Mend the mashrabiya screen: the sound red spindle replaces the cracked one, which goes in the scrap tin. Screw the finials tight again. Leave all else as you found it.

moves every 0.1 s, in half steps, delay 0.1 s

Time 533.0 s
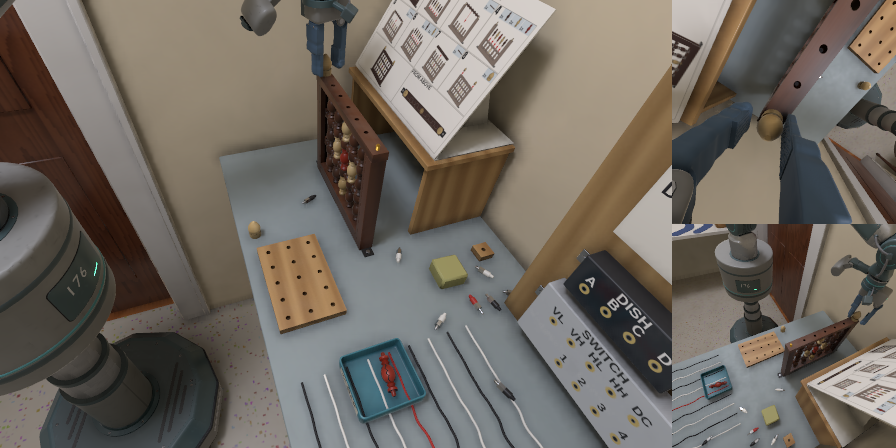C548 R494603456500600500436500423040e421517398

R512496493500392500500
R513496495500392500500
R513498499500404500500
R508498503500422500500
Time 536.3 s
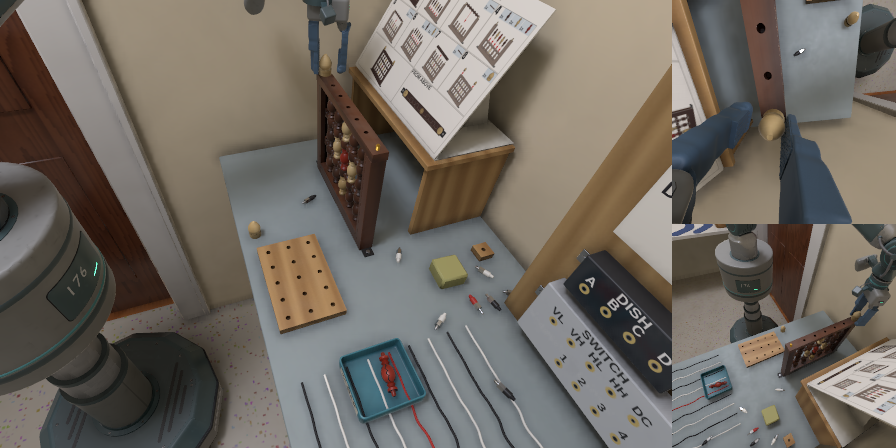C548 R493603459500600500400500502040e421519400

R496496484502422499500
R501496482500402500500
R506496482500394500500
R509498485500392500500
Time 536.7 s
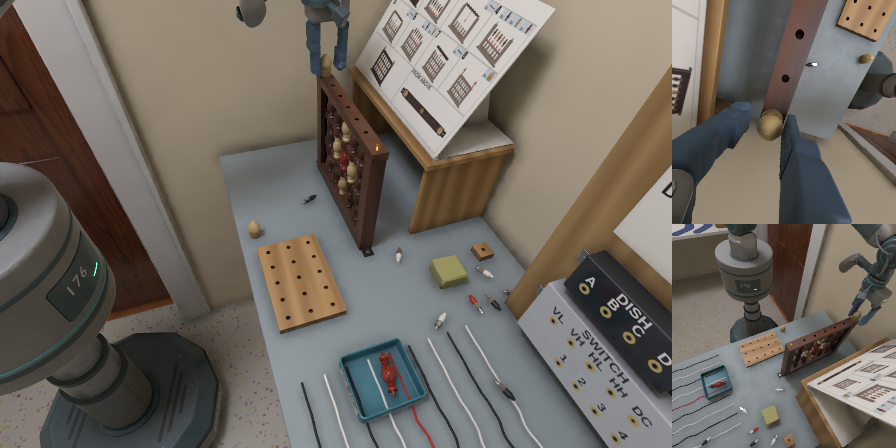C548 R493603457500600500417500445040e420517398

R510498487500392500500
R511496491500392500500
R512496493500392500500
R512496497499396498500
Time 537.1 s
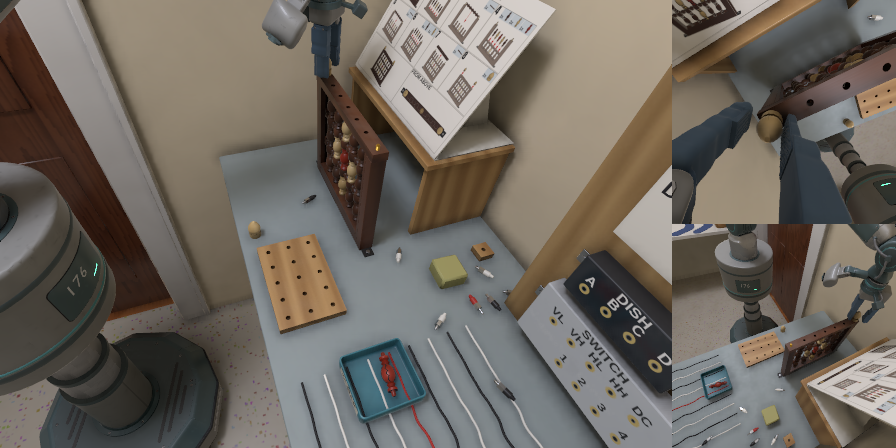C548 R496603455500600501480501402040e422519398

R509498501499412498500
R504496505500434500460
R502498504500464500500
hold
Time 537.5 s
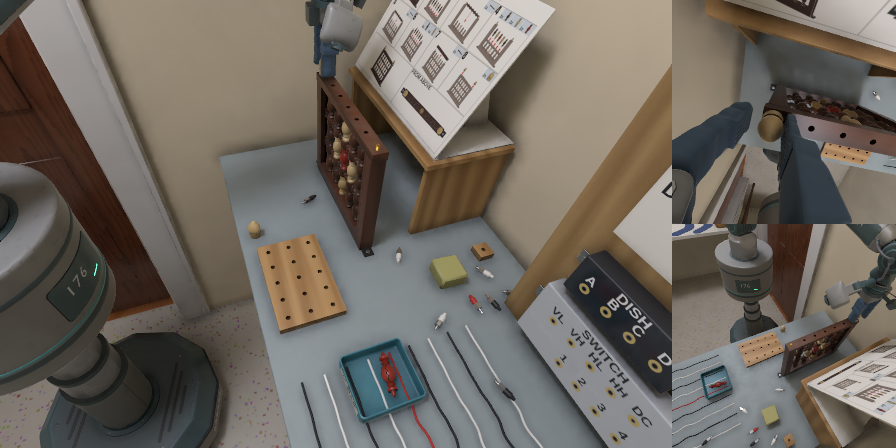C548 R498603455499600500538500407040e424522399

hold
hold
hold
R497496497502504499500
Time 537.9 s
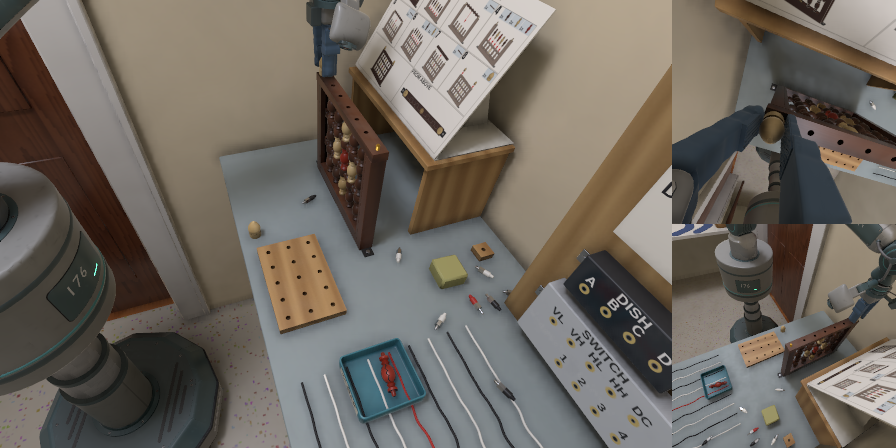C548 R498603456500600500539500408026e424522399

R494496496502524499500
R490496496500550500500
R488496496500578500500
R484496498500596500500
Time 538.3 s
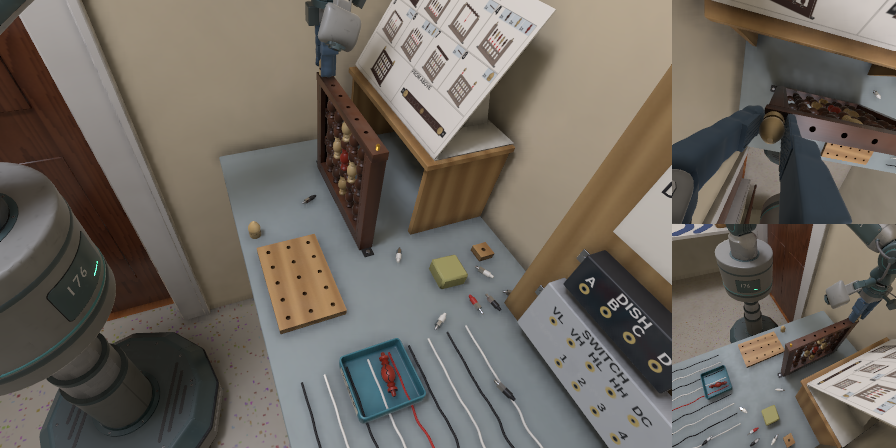C548 R498603455500600500515500401026e423520398

R483496501500604500500
R484496504500606500500
R485496506502608499500
R487496510502608499500
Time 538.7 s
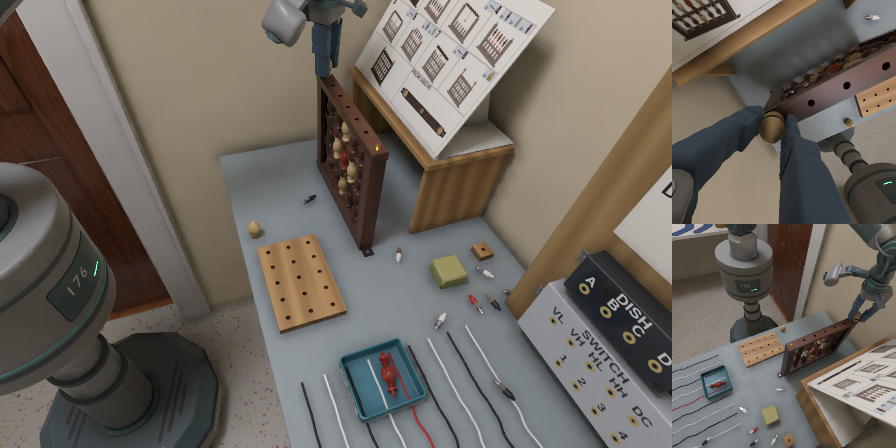C548 R495603456501600499442500418026e421518399

R489496511503608501500
R492496512503604501500
R494496511502586499500
R496496510502564499500
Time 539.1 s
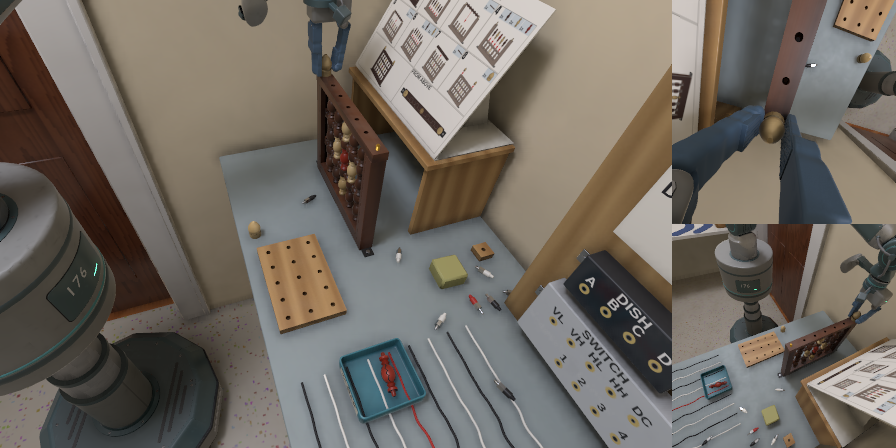C548 R494603458500600499402500482026e421519400

R499496507502536499500
hold
R499496503
hold
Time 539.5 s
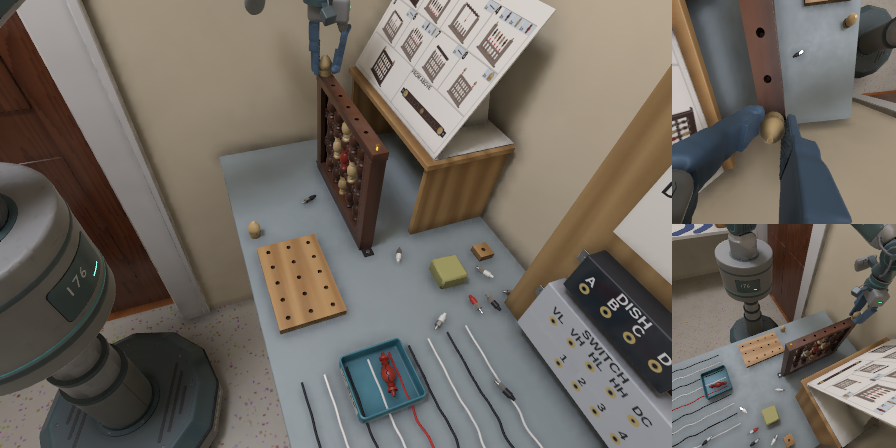C548 R493603458499600500400499505026e421520400

R499496503501498497514
hold
hold
R499496498
R498496494500496500500
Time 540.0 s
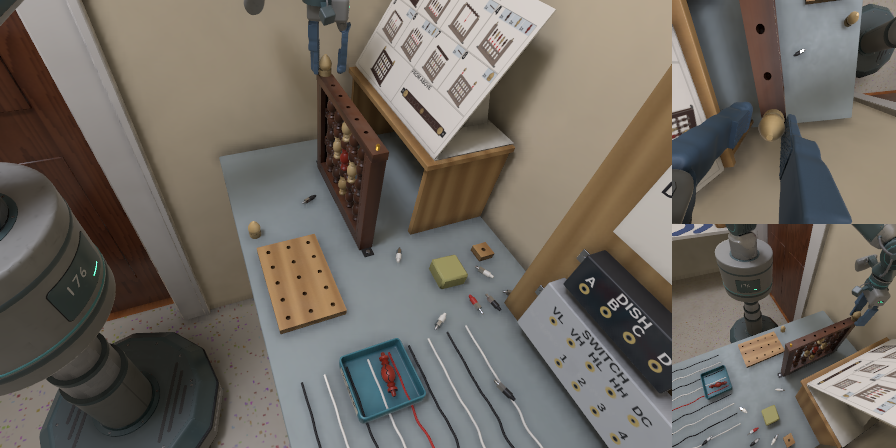C548 R493603459500600500400500504040e421519400

R494496492500476500500
R494496490500450500500
R496496486501422502500
R499496483501402502500
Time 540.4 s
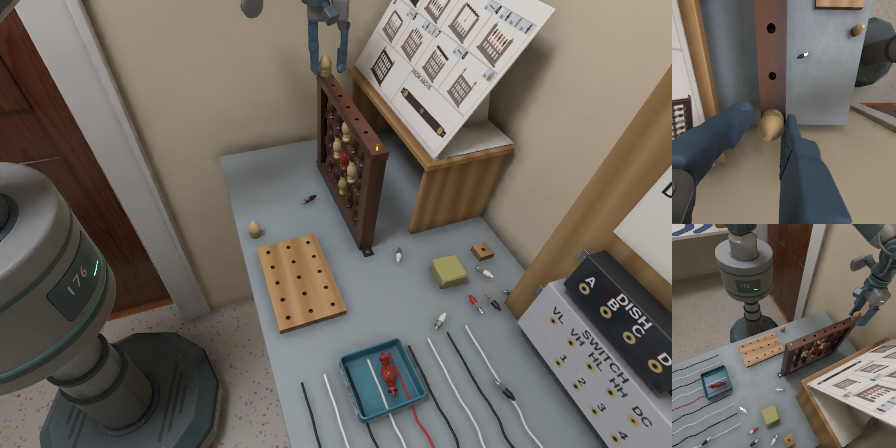C548 R493603458500600500401500487040e420518400

R506498482500394500500
R508496484502392499500
R510496487500392500500
R511496491500392500500
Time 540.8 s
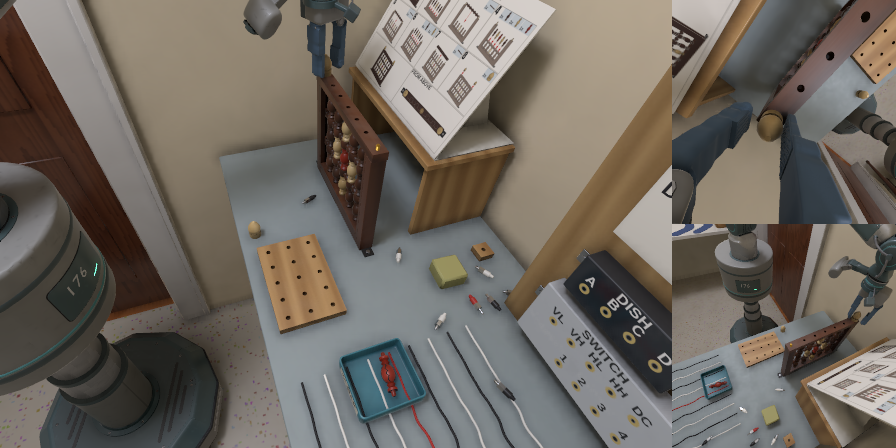C548 R495603455500600501444501417040e421518398

R513498495500392500500
R514498496500396500500
R509498501500412500500
R504496505501434497460
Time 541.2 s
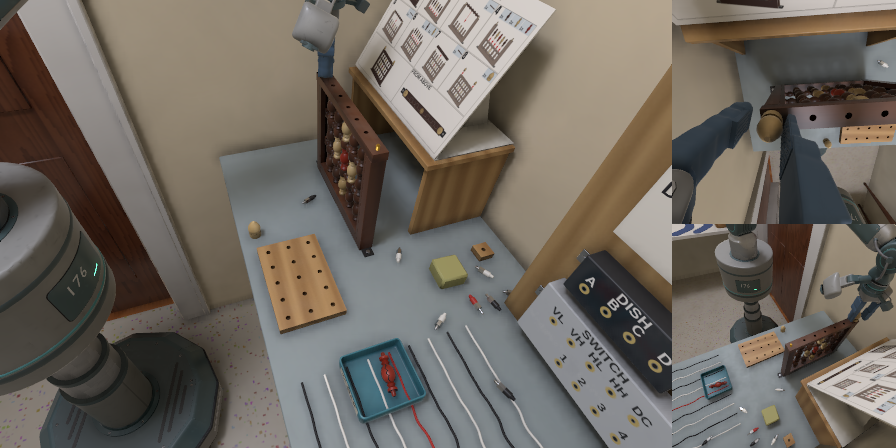C548 R498603455499600500517500402040e423521398

R500496504501464497500
R498496501
R498496501500500500500
R497496499500506500500
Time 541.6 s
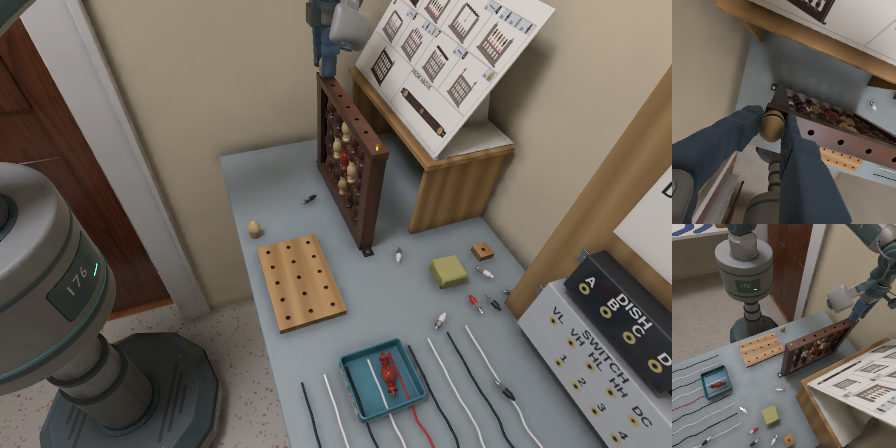C548 R498603456500600500540500408027e423522399

R495496498502526499500
R492496497502550499500
R488496498500578500500
R487496499500598500500
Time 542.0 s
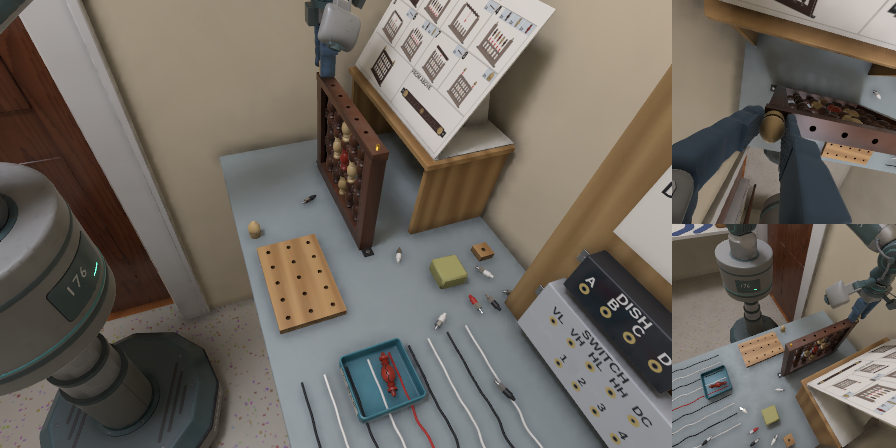C548 R497603455500600500516500401026e423520399

R486496502500606500500
R486496504502608499500
R488496507502608499500
R489496509502608499500
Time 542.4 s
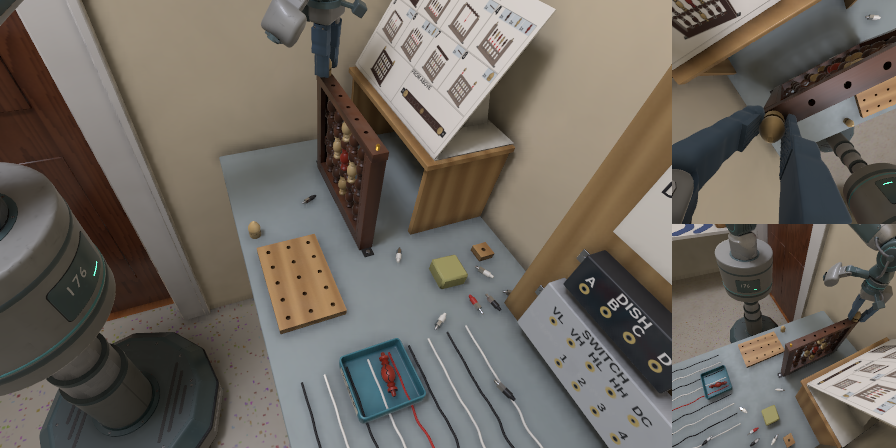C548 R495603456501600500443500418026e421519399

R489496511502608499500
R492496512502606499500
R496496510502590499500
R497496508502566499500
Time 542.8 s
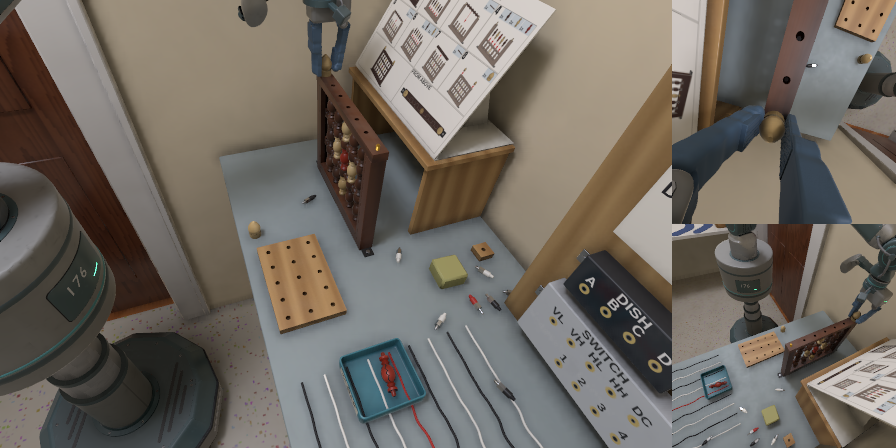C548 R494603458500600499404500473026e421519400

R498496505502536499500
hold
R498496501502502499500
hold
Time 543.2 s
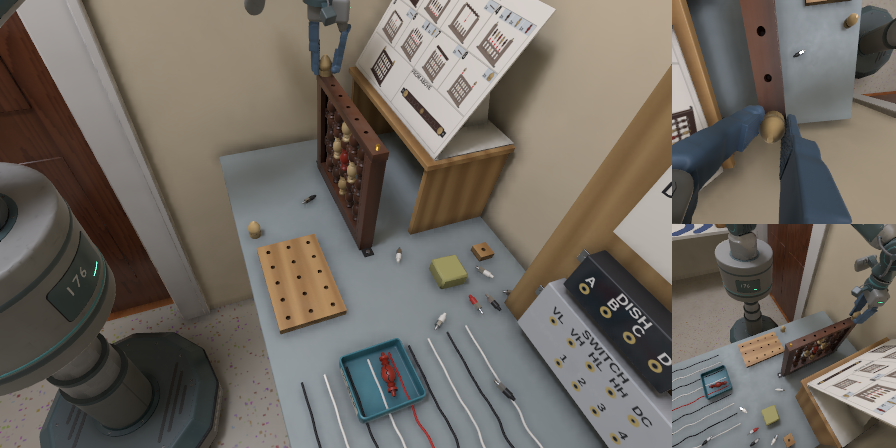C548 R493603459500600500400500504026e421520400

R498496501502500499514
hold
hold
hold
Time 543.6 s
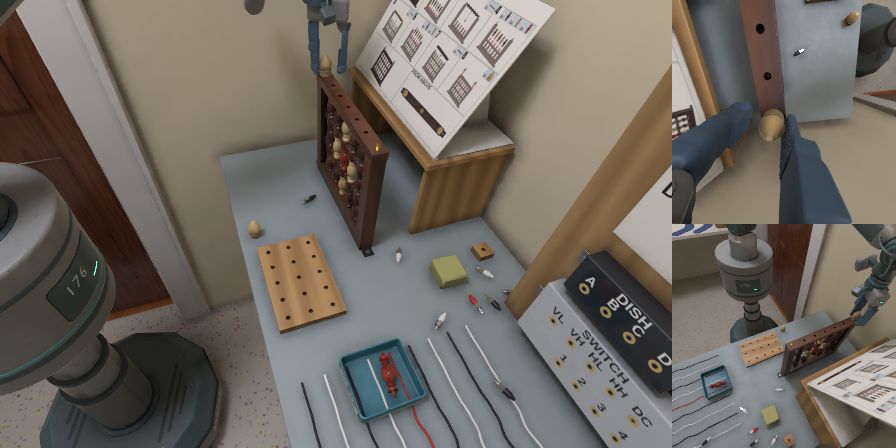C548 R493603459500600500400500504040e421520400

R498496496500496500500
R495496493500476500500
R493496488500450500500
R496496484500422500500
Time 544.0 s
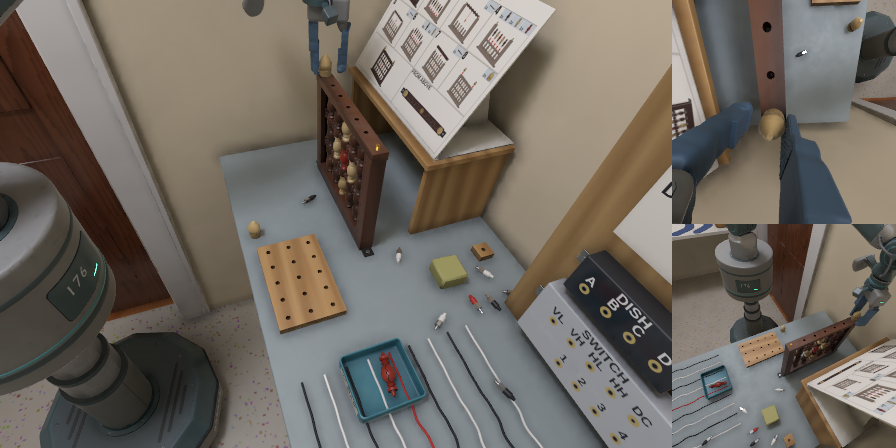C548 R493603459500600500401500487040e420518400

R499498483500402500500
R505498485500394500500
R508496484500392500500
R512496486500392500500
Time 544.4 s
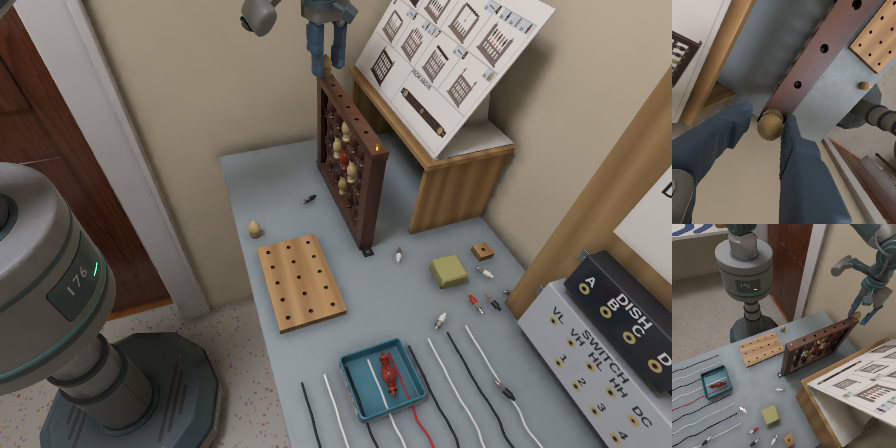C548 R494603456500600500436500423040e421518398

R511496491500392500500
R513498495500392500500
R512498497500396500500
R509498501500412500500
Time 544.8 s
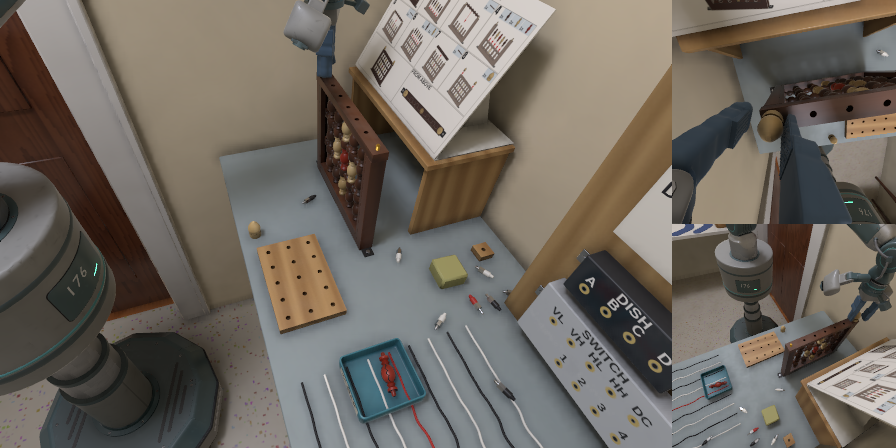C548 R497603455500600500509500400040e423520398

R504496505502434499460
R502496504502464499500
hold
R498498501499500498500
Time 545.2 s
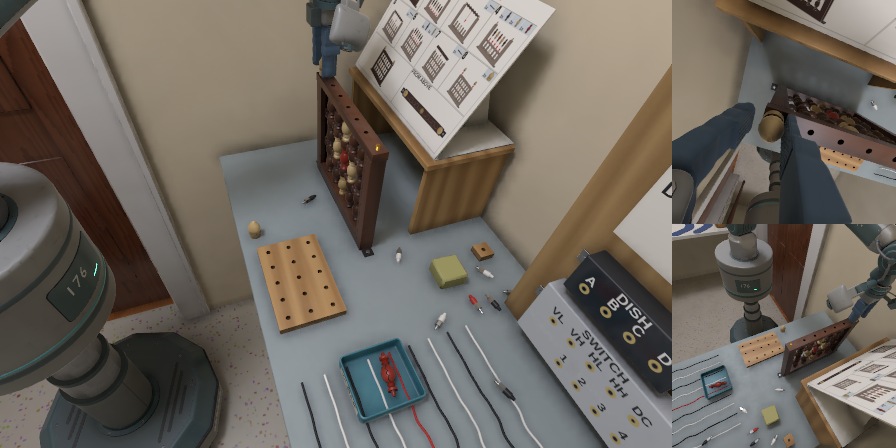C548 R498603456499600500540501408027e424522399

hold
hold
R497498499502506499500
R495498498500526500500
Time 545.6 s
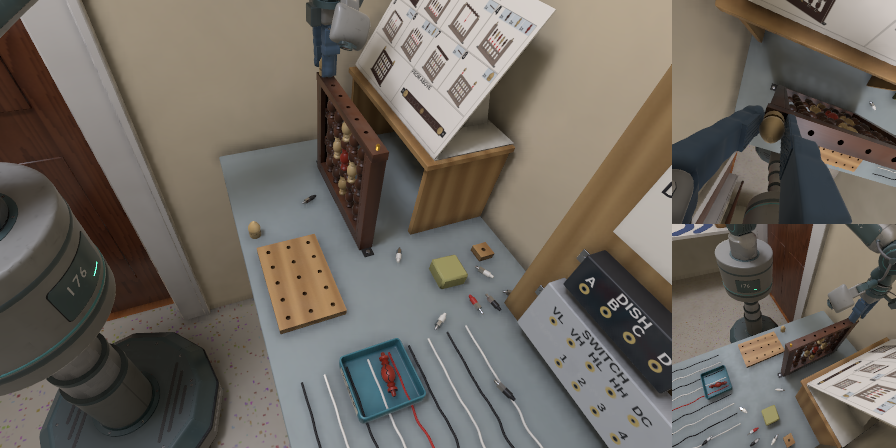C548 R498603456500600500539500408026e423522399

R492498497500550500500
R488498498500578500500
R485498500502598499500
R484498502502608499500
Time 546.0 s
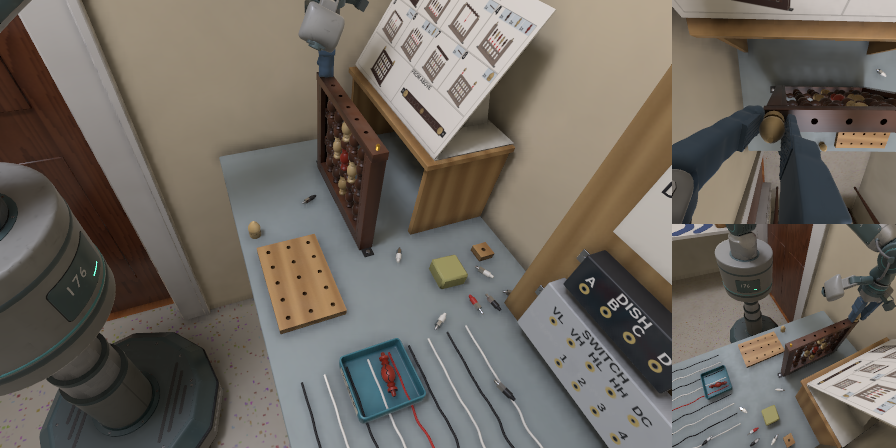C548 R497603455501600500489500401026e422520398

R484498504500610500500
R486496508500610500500
R487496510500612500500
R488496514502612499500
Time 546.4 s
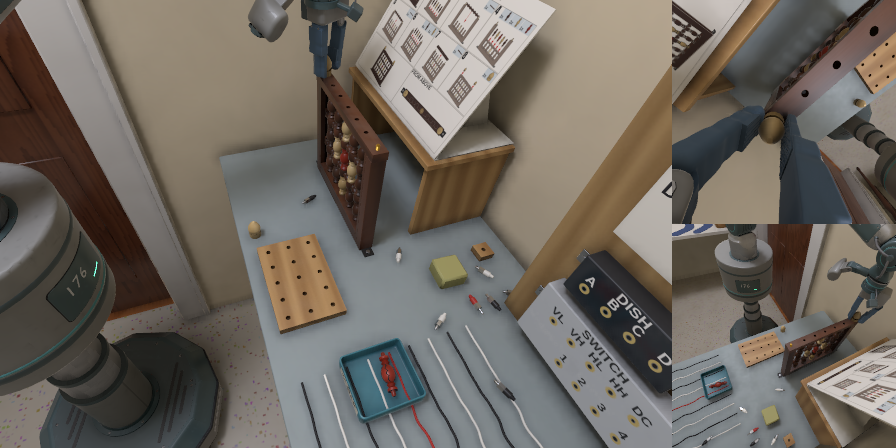C548 R494603456501600500422501437027e421518399

R491496515501608502500
R496496510501592502500
R498496505501572502500
R498496501500542500500
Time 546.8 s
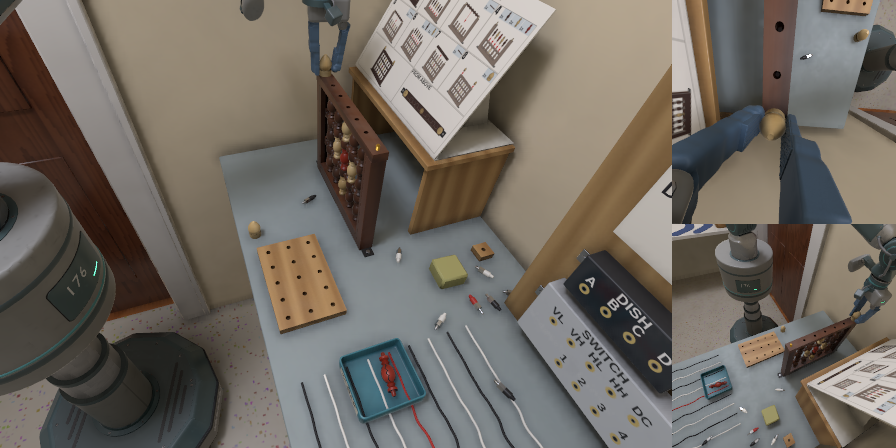C548 R493603460500600500400500496026e421519400

hold
R498494494
hold
R498494494500502500515
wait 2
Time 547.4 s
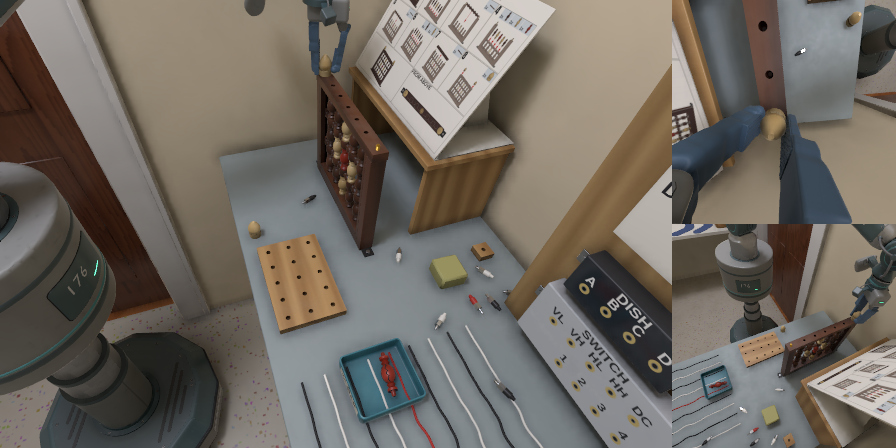C548 R493603460500600500400500503025e421519400

hold
hold
hold
R498496496
R497482497
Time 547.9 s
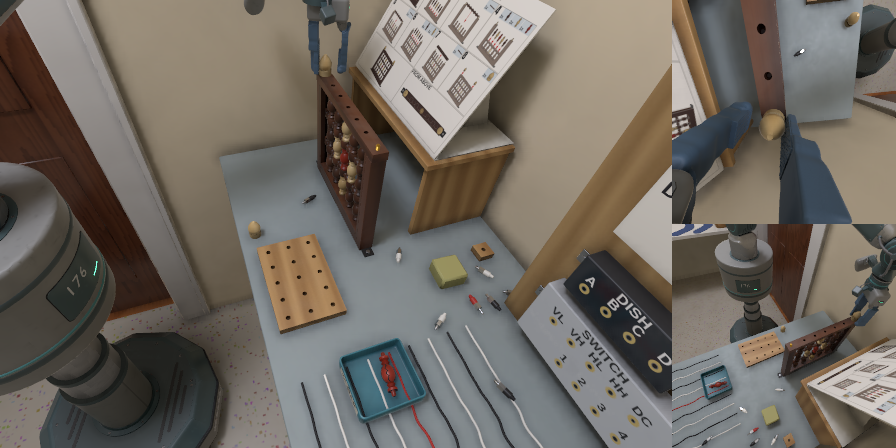C548 R493603459500600500400500504041e421519400

R492462497
R492434497
R490420491
R481434471
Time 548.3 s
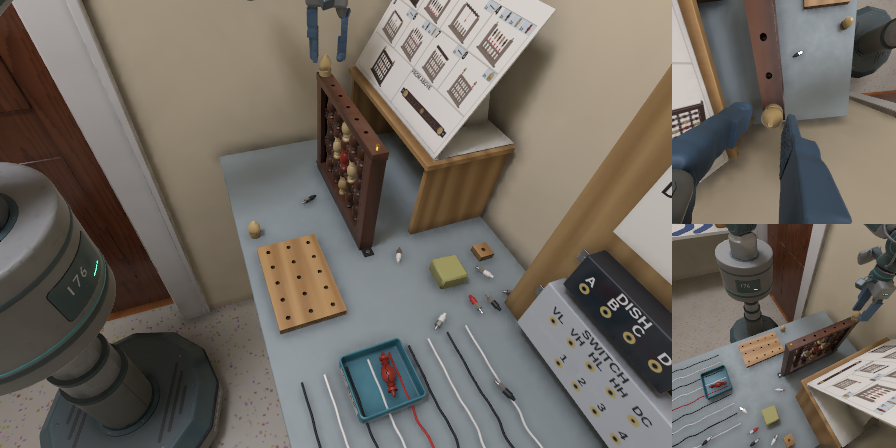C548 R492592459501600500400500504041e419516399

R466466445500496500500
R452496420500492500500
R445516408501490502500
R447544414501488502500
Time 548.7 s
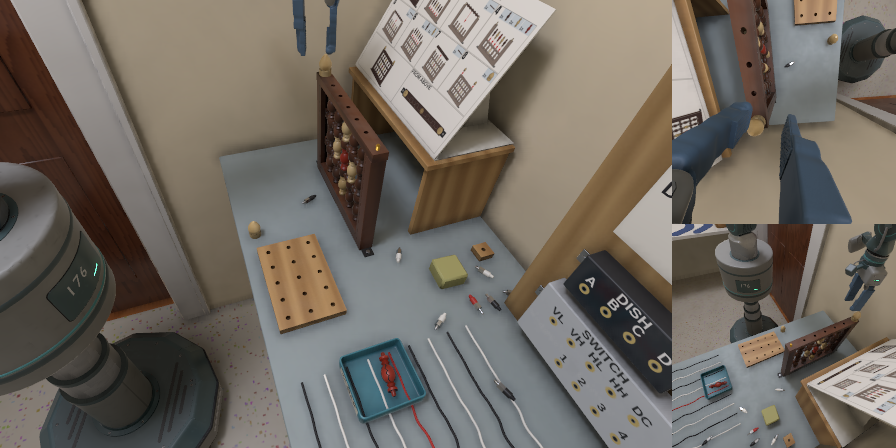C548 R484590444501600501400501499041e410501388

R453566424498486501500
R459582433498486501500
R461586436498486501500
R461586436500488500500
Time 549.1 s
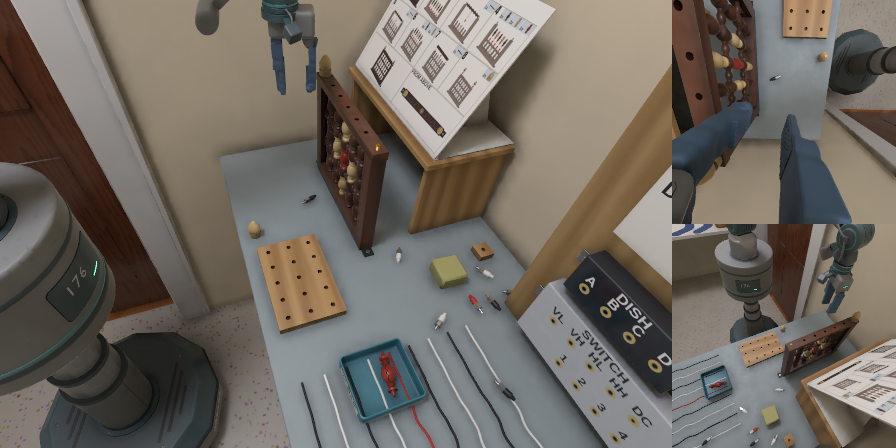C548 R475606430500600500401500489041e407495383

R461586436500488500500
R461586436501486502500
R461588438499486503500
R461588438498488501500
